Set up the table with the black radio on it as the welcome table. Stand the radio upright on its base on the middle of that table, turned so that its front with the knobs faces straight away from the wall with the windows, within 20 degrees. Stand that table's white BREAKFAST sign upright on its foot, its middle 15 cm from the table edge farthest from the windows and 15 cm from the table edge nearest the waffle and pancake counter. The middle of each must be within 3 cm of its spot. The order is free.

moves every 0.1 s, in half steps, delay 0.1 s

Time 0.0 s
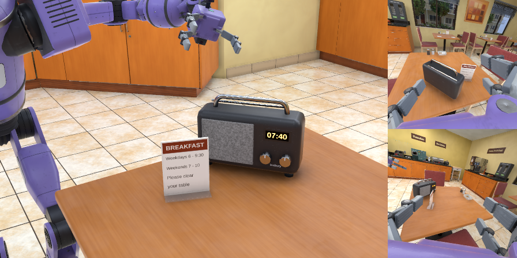C524 R402557417599515508508502400128e275598432 L514568539515525404408468477128e431558637

hold
L501500496502500501500
L504498491509498504500
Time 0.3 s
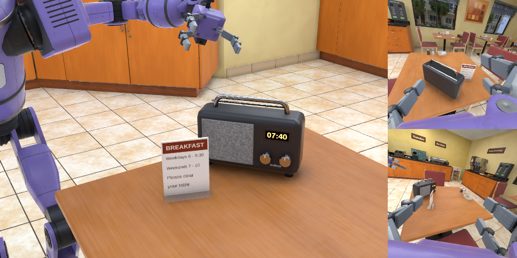C524 R402557417599515508508502400128e275598432 L514568539515526404408468477128e431558637

L506498482516496506500
L505496472523494511488
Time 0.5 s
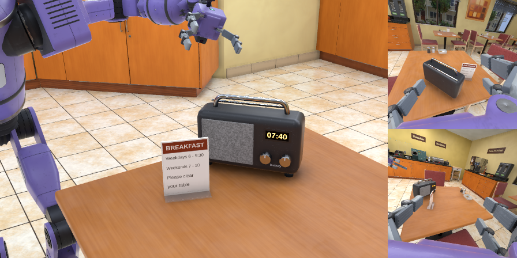C524 R402557417599515508508502400128e275598432 L515568538515530406409467475128e432555637

L508496467528492514500
L510498465530492513483e536408479
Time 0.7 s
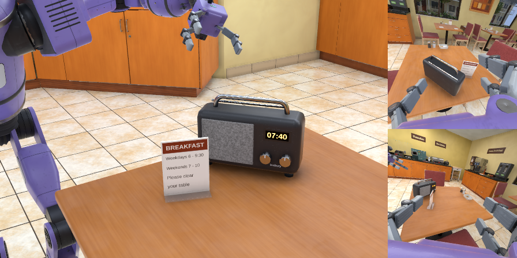C524 R402557417599515508507502400128e275598432 L515567534516540410411466469117e434546637

L512498464532492513500e540420471
L512496464532490511484e541420465
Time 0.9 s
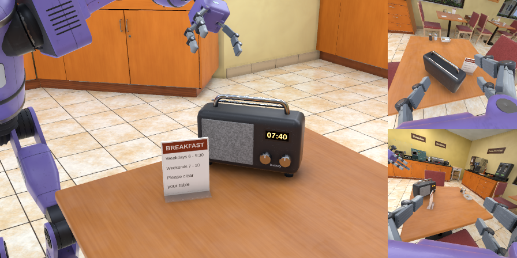C524 R402558417599515508507502400128e275598432 L517567530516551415414465463106e438536634

L510498465532488511500e541422459
L510498465532488511484e543434456
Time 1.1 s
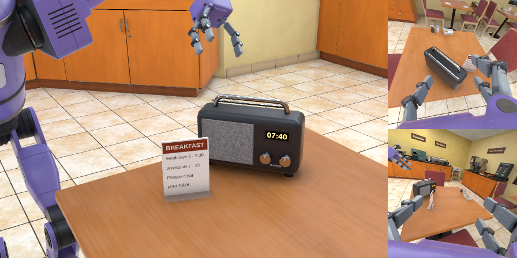C524 R402557417599515508507502400128e275598432 L518567526517561423417466455094e443527630

L510500465532488511500e549460457
L510502465531486509484e555484457
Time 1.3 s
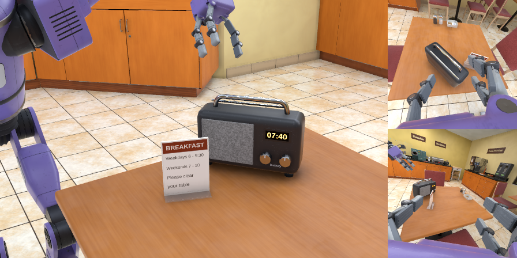C524 R402558417599515508507502400128e275598432 L519567522517571432421469447083e448519626

L512502464531486509500e561494454
L512502464531486507484e564498449
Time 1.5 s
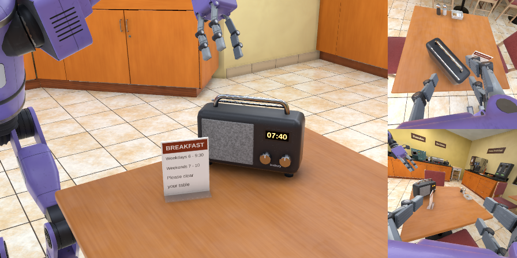C524 R402557417599515508507502400128e275598432 L520567518518579442425473440071e454517621

L510502465531484507500e564500443
L510502465530484505485e565504437
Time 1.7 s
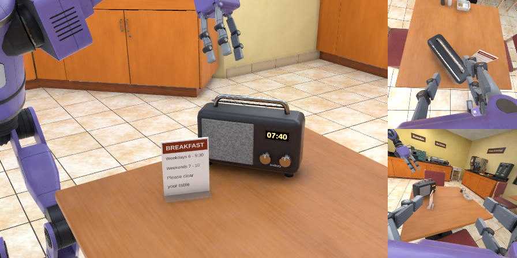C524 R402557417599515508507502400128e275597432 L521567515518586452429478433059e461517615

L510506465530484505500e565506428
L512506464532484504485e563506423
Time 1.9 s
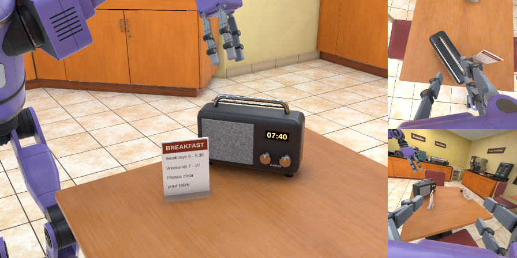C524 R402558417599515508507502400128e275598432 L522567511519591464434485427048e468517608

L512508466532484503500e560510419
L510508465531484499500e556516416
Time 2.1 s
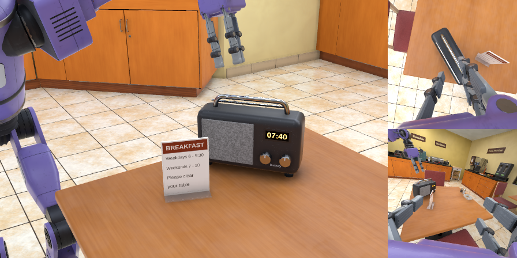C524 R402557417599515508507502400128e275598432 L524568507519595476439493421036e475518600

L510510465531484499500e552522411
L511510462531482501500e550524401
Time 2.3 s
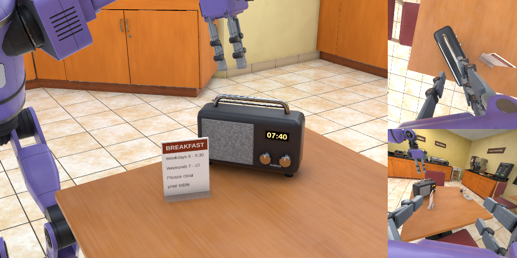C524 R402558417599515508507502400128e275598432 L525569503520597489444502417036e481520591

L511512462531482501500
L509514463531484499500
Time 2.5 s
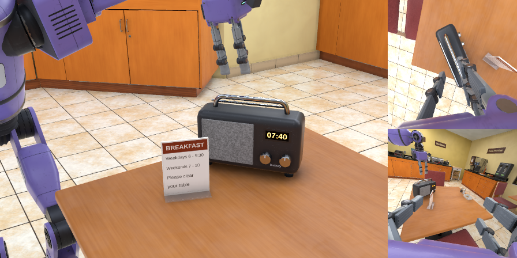C524 R402557417599515508507502400128e275597432 L526570499520598501450511414036e487522580

L510514465531484499500
L510512465531484499500
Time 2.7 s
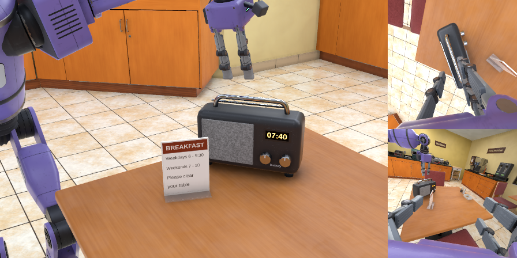C524 R402558417599515508507502400128e275597432 L527572495520597514455521413036e491524569

L508512467531484499500e509506397
L509512469530486497500e500494401
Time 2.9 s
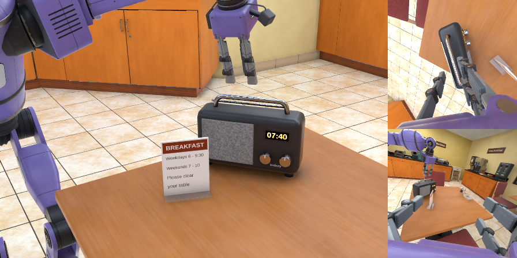C524 R402558417599515508507502400128e275597432 L529573491518595526461531414036e493525558

L508508473524488496500
L503506481518492498500
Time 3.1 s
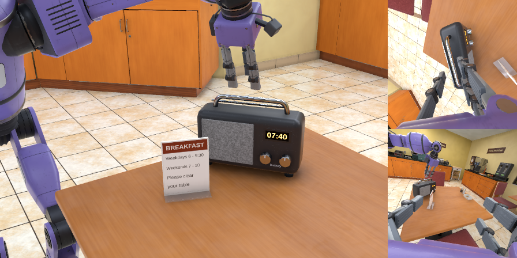C524 R402558417599515508507502400128e275598432 L530574488517591538466541416036e493525547

L504504491510496500500
hold
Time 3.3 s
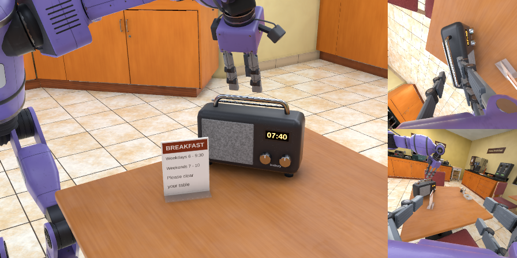C524 R402558417599515508507502400128e275598432 L530575486516589543468546417036e492525540

hold
L499502502
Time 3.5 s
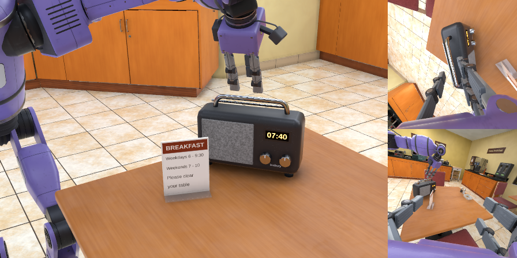C524 R402557417599515508507502400128e275598432 L530575486516588544468547417036e492525538

L501510504
L504522509e500494508
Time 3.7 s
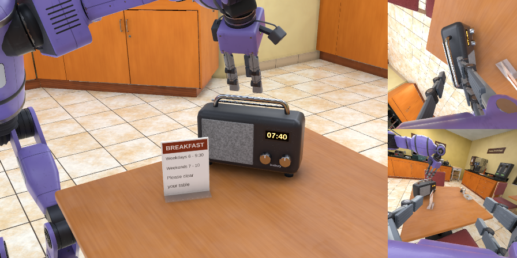C524 R402557417599515508507502400128e275598432 L530575486516588544468547417036e492525539

L507538519e500490516
L508548525e501496522
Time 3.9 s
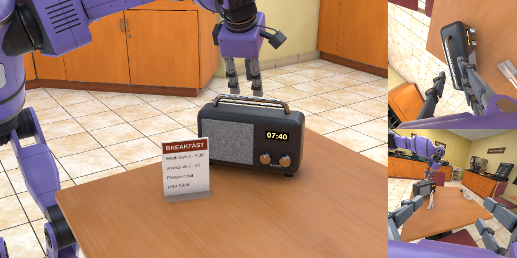C524 R402558417599515508508502400128e275598432 L531578488516588544468547417036e492525539

L508548523e502500518
L507542519e501500514
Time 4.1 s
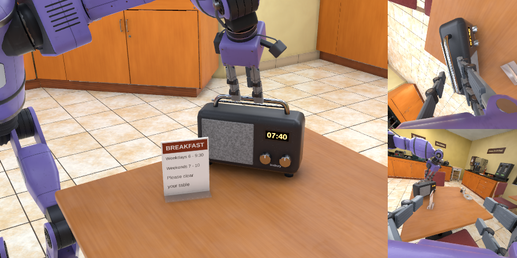C524 R402557417599515508508502400128e275598432 L532584491516588544468547418036e492524542

L505530513e500498510
L502520510e499496506
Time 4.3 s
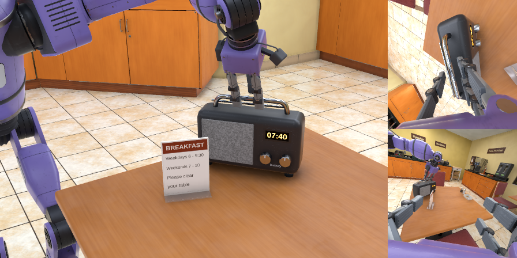C524 R402558417599515508508502400128e275598432 L532588492516588544468547418036e493524543

L501510504
hold
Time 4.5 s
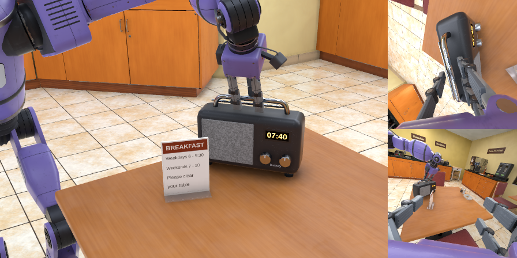C524 R402557417599515508508502400128e275598432 L532590493516588544468547417036e493524544

hold
L500498500500500500464
hold
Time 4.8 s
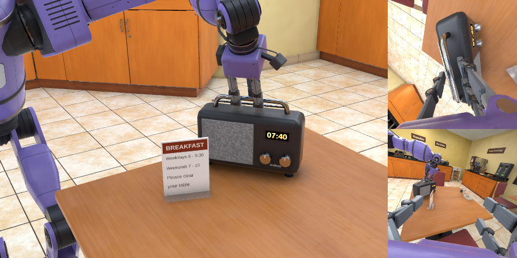C524 R402558417599515508508502400128e275598432 L533590493516589544468547417036e492524544

L500500500
hold
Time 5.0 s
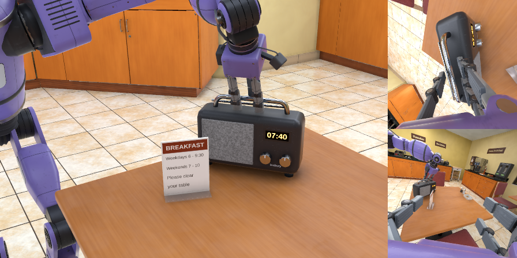C524 R402557417599515508508502400128e275598432 L532590493516589544468547417036e492524544

hold
hold
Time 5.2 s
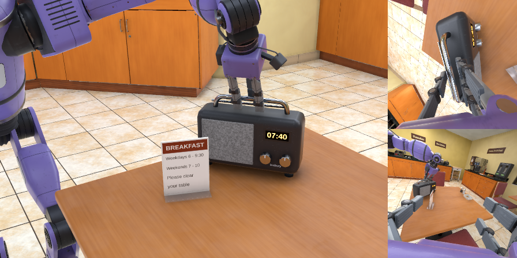C524 R402557417599515508508502400128e275598432 L533590493516589544468547417021e492524544

hold
hold
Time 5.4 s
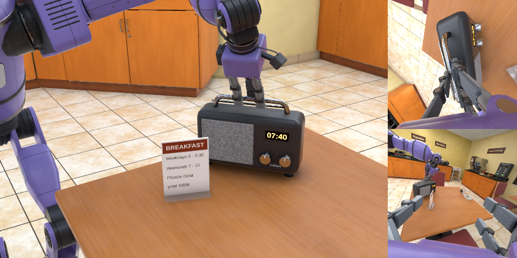C524 R402557417599515508508502400128e275598432 L533590493516588544468547417011e492524544

L500500498
L500492498
L500482500
L500464500
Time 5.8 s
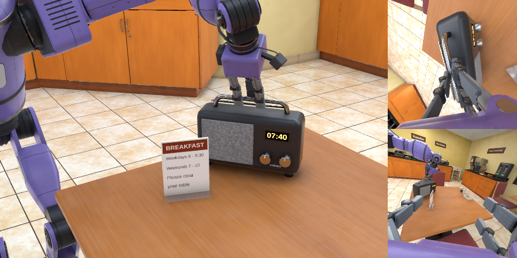C524 R402558417599515508507502400128e275598432 L533590493516588544468547417011e492524544

L498452499
L497448497
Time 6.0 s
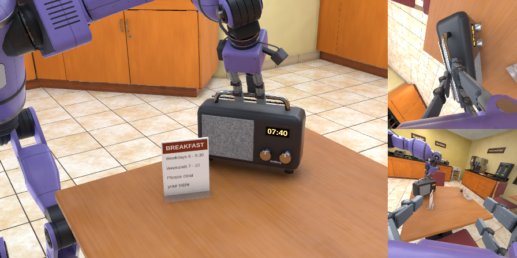C524 R402558417599515508508502400128e275598432 L533586493516589544468546417011e492523544

L498460499
L500476498501500498500
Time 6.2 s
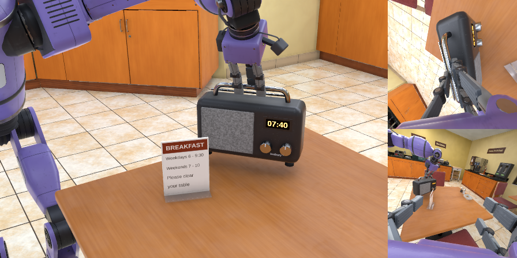C524 R402557417599515508508502400128e275598432 L533581493516589543468546417011e492522545

hold
hold
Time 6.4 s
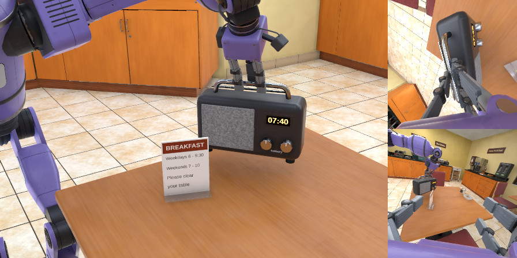C524 R402558417599515508508502400128e275598432 L533580493517588544468547417011e492522545

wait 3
L496492499
hold
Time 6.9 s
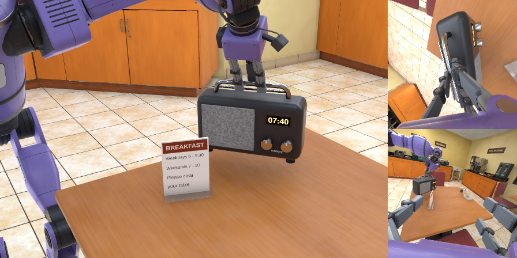C524 R402558417599515508508502400128e275598432 L533580493517588544468547418011e492522544

hold
hold
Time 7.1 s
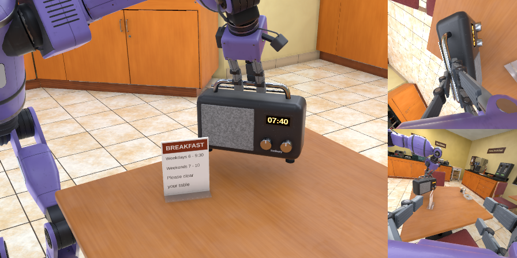C524 R402558417599515508508502400128e275598432 L532580493517588544468547418011e492522544

L499494494500506500500
L501494489500512500500
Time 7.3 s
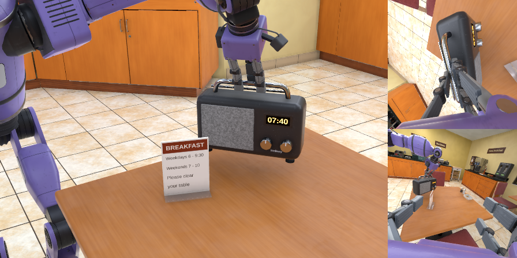C524 R402558417599515508508502400128e275598432 L533580493517588544468547418011e492522544

L501492479500522498500
L502492473500528498500
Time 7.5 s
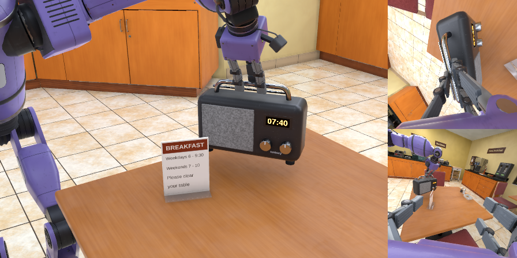C524 R402558417599515508508502400128e275598432 L533580492519588543463547420011e492521544

L503492468500532500500
L504492468500534500500
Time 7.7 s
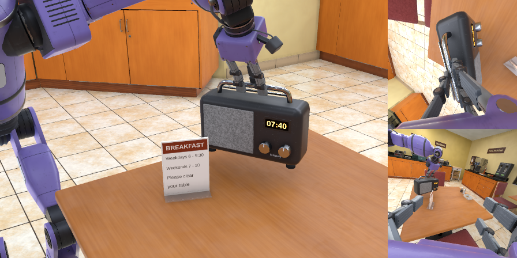C524 R402558417599515508508502400128e275598432 L533580488525588540454547425011e492521544

L504492466500536500500e501504496
L503492468500534500500
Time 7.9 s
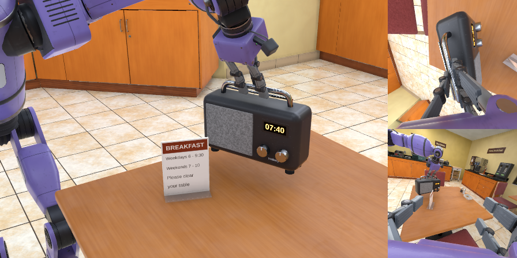C524 R402558417599515508508502400128e275598432 L534580485530588536444547432011e491521543

L503492470500534500500
L504492468500534500500
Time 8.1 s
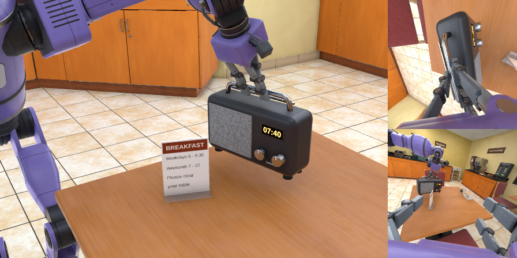C524 R402558417599515508508502400128e275598432 L535580481534588532435547440011e492521543

L503492468500534500500
L502492467500534500500
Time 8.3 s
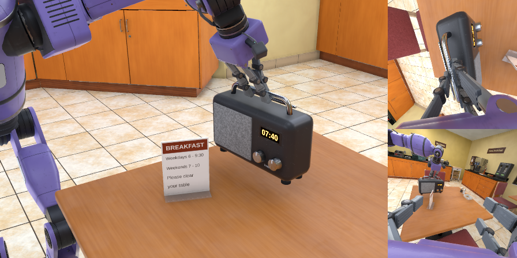C524 R402558417599515508508502400128e275598432 L536580478538588527427547450011e492521543

L503492468500534498500
L503492468500534498500
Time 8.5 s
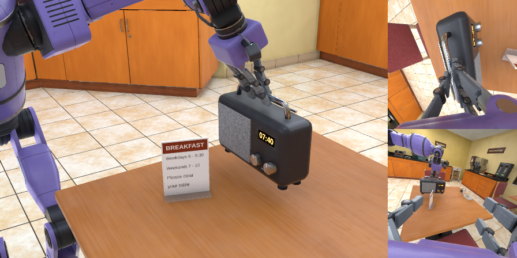C524 R402558417599515508508502400128e275598432 L536580474542588522421547460011e491521543

L503492468500536500500
L503492468498536500500
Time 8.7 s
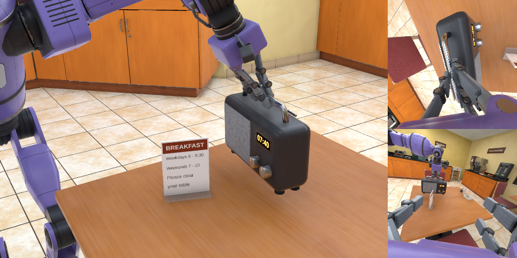C524 R402558417599515508508502400128e275598432 L537580471545588516417547471011e491521543

L503492468498534500500
L503492468500534500500
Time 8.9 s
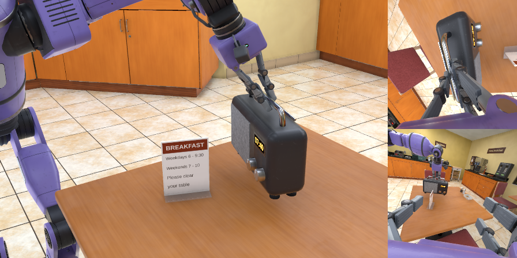C524 R402558417599515508508502400128e275598432 L537580467546588509413547483011e491521544

L502492467500534500500
L503490468500534498500
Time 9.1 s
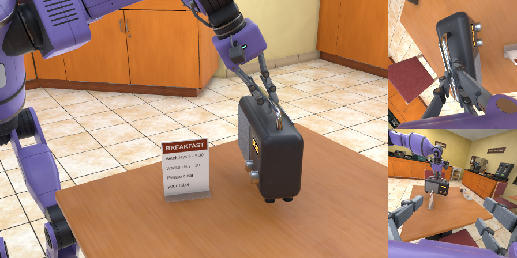C524 R402558417599515508508502400128e275598432 L538580464546589503412547495011e491520544

L503490468500534498500
L501492469500534500500e503510503
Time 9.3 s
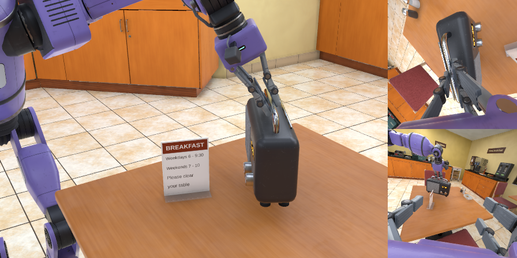C524 R402558417599515508508502400128e275598432 L538579460547588497412547507011e491520544

L501492469498534500500e503508503
L503492470500534500500
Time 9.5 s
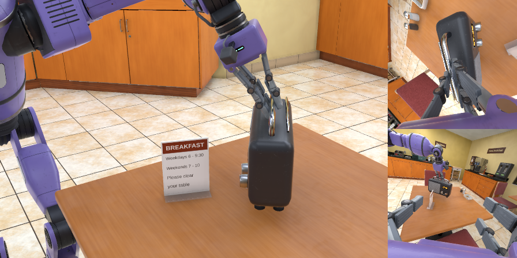C524 R402558417599515508507502400128e275598432 L539579456545589491414546519011e492521544

L503490468500534498500
L501490469500534498500
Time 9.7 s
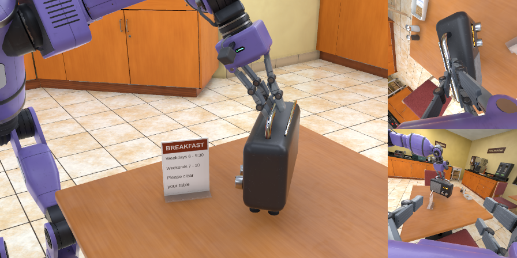C524 R402558417599515508507502400128e275598432 L540579453544589485417546531011e492522544

L501492469498534499500
L503492468498534500500
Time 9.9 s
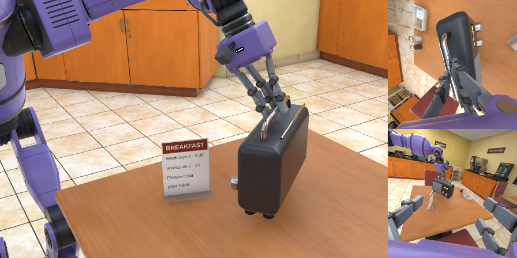C524 R402558417599515508507502400128e275598432 L540579449542588478422547542011e492522544

L503490470500534500500
L501490469500534498500
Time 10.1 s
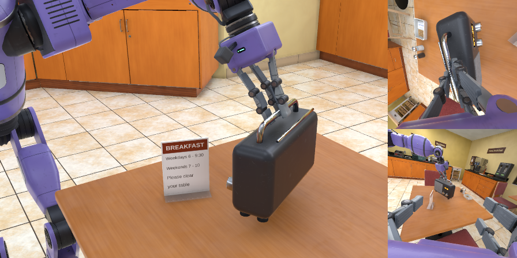C524 R402558417599515508507502400128e275598432 L541579446537589473428546552011e492522543

L501492469500534498500
L501492471500534498500
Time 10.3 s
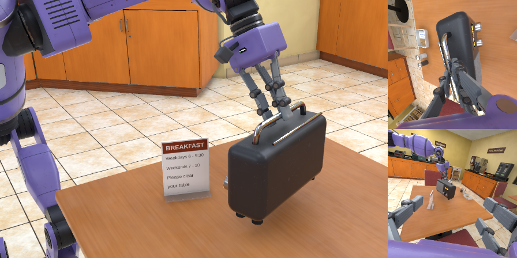C524 R402558417599515508507502400128e275598432 L541579442534588468436547561011e492522542

L503494470500534498500
L501502471500532500500
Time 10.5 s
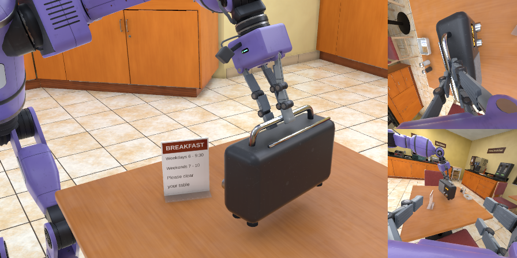C524 R402558417599515508507502400128e275598432 L541579439529588464445547569011e492522540

L501526479500524500500e502520485
L500546490500514498500
